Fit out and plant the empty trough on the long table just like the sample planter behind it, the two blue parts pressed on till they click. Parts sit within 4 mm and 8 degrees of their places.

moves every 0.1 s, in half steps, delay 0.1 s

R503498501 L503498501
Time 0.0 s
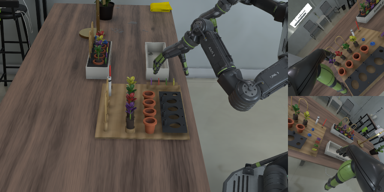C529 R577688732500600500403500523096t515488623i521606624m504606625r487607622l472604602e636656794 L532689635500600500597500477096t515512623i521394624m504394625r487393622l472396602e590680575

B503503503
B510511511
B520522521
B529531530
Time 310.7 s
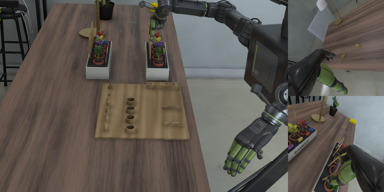C529 R514700761480598499498500600046t515505624i515587625m506545562r490543556l478542551e600664746 L574688493500600500587500548096t515512623i521394624m504394625r487393622l472396602e671644490

Rt502512500
R500500500
hold
hold
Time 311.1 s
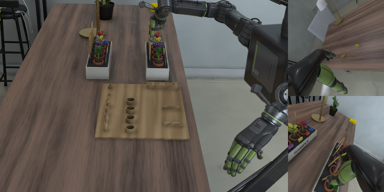C529 R514701761480598499498500600046t516505624i515587625m506545562r490543556l478542551e600664746 L574688493500600500587500548096t515512623i521394624m504394625r487393622l472396602e671644490

hold
R501494497
R501490497
R500490500500498500500
R500494500
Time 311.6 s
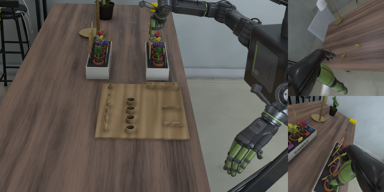C529 R514700761480598499498500600046t516505624i515587625m506545562r490543556l478542551e600664746 L574688493500600500587500548096t515512623i521394624m504394625r487393622l472396602e671644490

R502498499500498500500t499512500
hold
R499500498
R499504498
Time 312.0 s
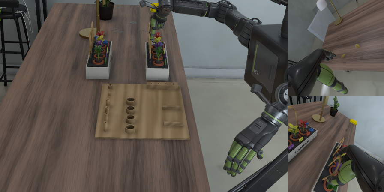C529 R514699761480598499496500600046t515505624i515587625m506545562r490543556l478542551e601664746 L574688493500600500587500548096t515512623i521394624m504394625r487393622l472396602e671644490

hold
R500502500
R500502500
hold
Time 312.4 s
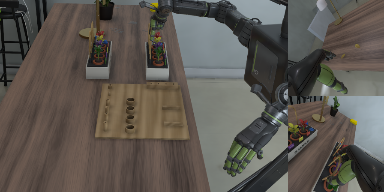C529 R514700761480598499496500600046t515505624i515587625m506545562r490543556l478542551e601664746 L574688493500600500587500548096t515512623i521394624m504394625r487393622l472396602e671644490

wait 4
R499500498
R498502497
R498504497
R498506497501500497500
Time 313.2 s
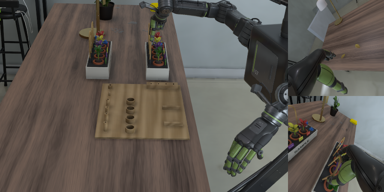C529 R514701761480598499496500600046t515505624i515587625m506545562r490543556l478542551e601664746 L574688493500600500587500548096t515512623i521394624m504394625r487393622l472396602e671644490

R496508498
R496508498501502497500
R496510498501502497500
R496510498501502497500
